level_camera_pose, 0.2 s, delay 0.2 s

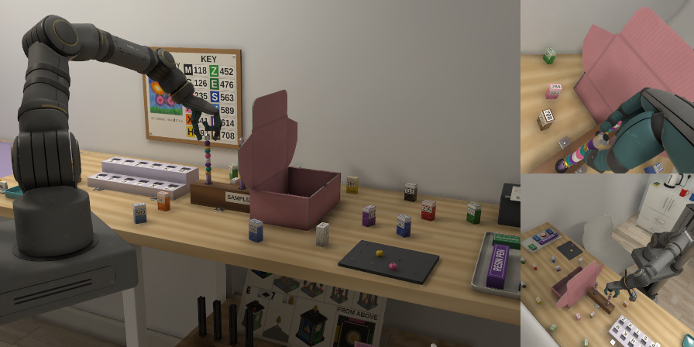R -136 315 1428, 2 99 14, 100 -1 -9, 17, tips 13 18 105, 13 58 105, 6 36 62. Base. Camera 498, 0 28 96, 100 1 0
R466579607502599514600499491017t500500500i500500500m500500500 B500500500

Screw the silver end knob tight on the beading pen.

R466578607500600501600500495009t500504499i500496499m499500499
